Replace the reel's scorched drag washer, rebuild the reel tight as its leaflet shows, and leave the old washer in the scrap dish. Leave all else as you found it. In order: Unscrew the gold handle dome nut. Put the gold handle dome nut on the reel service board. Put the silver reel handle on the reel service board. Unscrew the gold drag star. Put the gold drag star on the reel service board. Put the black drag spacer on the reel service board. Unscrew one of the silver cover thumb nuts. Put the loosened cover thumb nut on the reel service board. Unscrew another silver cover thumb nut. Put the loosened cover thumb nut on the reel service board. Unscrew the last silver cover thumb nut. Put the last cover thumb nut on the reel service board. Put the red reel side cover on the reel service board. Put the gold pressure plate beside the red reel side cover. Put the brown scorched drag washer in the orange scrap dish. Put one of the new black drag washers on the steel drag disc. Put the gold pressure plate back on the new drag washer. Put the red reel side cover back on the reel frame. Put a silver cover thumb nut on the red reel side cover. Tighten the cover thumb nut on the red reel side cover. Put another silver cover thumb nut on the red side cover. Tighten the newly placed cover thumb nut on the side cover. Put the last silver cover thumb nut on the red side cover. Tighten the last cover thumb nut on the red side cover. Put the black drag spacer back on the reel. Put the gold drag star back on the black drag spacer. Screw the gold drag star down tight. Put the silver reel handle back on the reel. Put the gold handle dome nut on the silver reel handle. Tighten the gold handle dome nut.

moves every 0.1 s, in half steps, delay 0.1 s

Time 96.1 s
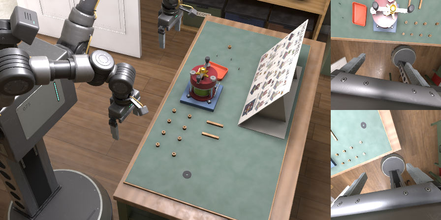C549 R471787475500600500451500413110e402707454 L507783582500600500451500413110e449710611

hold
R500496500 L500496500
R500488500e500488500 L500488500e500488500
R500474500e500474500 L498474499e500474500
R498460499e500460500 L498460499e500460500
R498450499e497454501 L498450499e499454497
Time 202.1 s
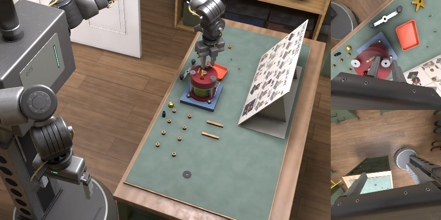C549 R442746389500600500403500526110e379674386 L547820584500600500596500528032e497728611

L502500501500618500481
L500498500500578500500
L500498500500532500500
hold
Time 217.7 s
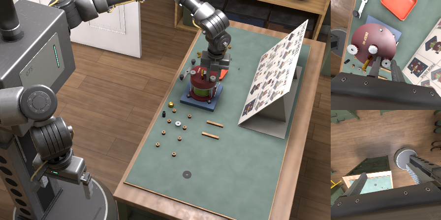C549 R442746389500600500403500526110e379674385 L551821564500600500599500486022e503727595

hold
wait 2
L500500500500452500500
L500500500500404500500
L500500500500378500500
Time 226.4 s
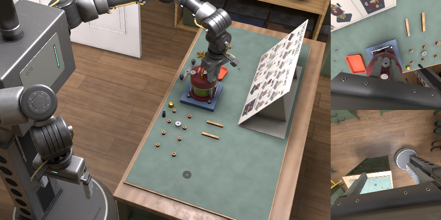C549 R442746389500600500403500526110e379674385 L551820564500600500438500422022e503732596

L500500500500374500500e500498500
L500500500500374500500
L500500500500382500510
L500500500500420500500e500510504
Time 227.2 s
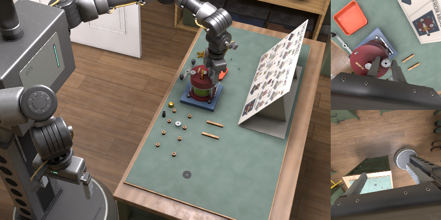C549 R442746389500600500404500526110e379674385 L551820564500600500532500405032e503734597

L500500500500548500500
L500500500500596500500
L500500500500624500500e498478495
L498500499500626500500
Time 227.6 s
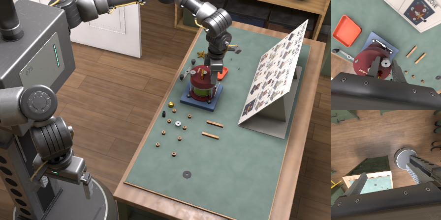C549 R442746389500600500403500526110e379674385 L552820564500600500492500400032e503733596

L498500499500628500500
L500498500500626500500
L500498500500626500500
L499500502500626500500e499498502
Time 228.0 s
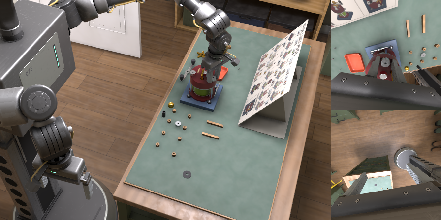C549 R442746389500600500403500526110e379674385 L551820564500600500418500442032e503729595

L499500502500624500500
L499500502500624500500e499500502
L500500500500626500500e500502500
L500500500500626500500
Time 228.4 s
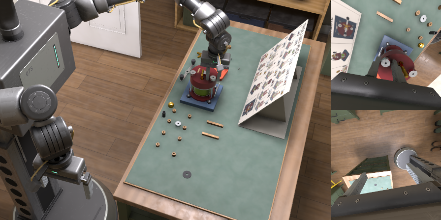C549 R442746389500600500403500526110e379674385 L551820564500600500403500524032e503728595

L500500500500626500500e499500502
L501498498500626500500
L500500500500626500500e499502502
L500498500500628500500
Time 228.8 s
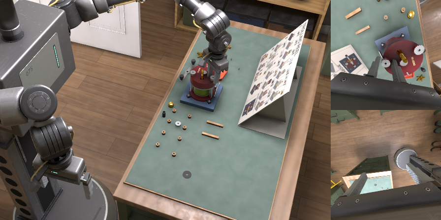C549 R442746389500600500403500526110e379674385 L551820564500600500456500590032e503728595

L500500500500626500500e499506506
L500500500500626500500
L500502500500626500500e500500500
L500500500500626500500e499502502
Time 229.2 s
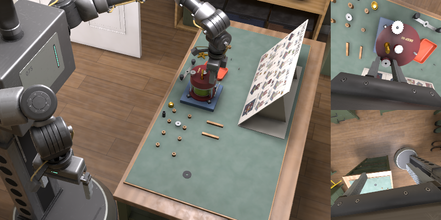C549 R442746389500600500404500526110e379674385 L551820564500600500540500592032e503728595

L500498500500628500500
L499500502500628500500e500500500
L500498500500626500500e500500500
L498500499499626502500e500506504
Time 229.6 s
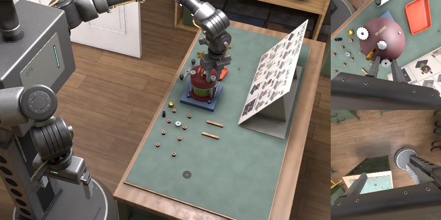C549 R442746389500600500403500526110e379674386 L551820564500600500596500529032e503727595

L500500500500626500500
L500502500500618500481
L500500500500578500500
L498498499500534500500
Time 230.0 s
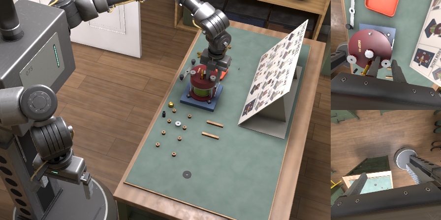C549 R442746389500600500404500526110e379674385 L551820564500600500586500449032e503727594

hold
hold
hold
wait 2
L500498500500450500500
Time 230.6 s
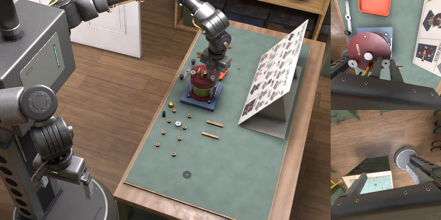C549 R442746389500600500403500526110e379674385 L551820564500600500582500443022e503726594

L500498500500402500500
L500498500500376500500
L500498500500374500500
L500498500500374500500
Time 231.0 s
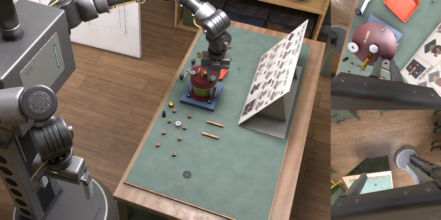C549 R442746389500600500403500526110e379674385 L551820564500600500600500503022e503729595

L500498500500374500500
L500498500500374500500e499502502
L498498499500374500500
L498498499500374500500e498498504
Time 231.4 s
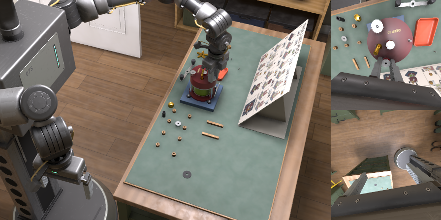C549 R442746389500600500403500526110e379674385 L551820564500600500553500585022e503732596

L498498499500374500500e499498502
L498498499500374500500e499496502
L498498499500374500500
L498498499500374500500e500500500
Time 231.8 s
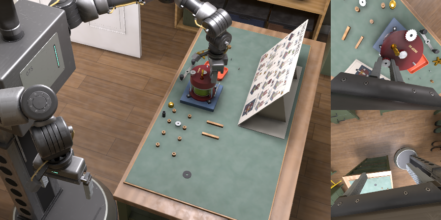C549 R442746389500600500403500526110e379674385 L551820564500600500480500598022e503732596

L498498499500374500500e498492499
L498498499500374500500e500490496
L498498499500374500500
L498498499500374500500e501500498
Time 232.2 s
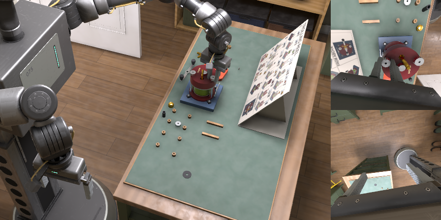C549 R442745389500600500403500526110e379675386 L551820564500600500413500549022e503732596

L498498499500372500500e501498498
L500498500500374500500e501498498
L500498500500372500500e500498500
L500498500500374500500
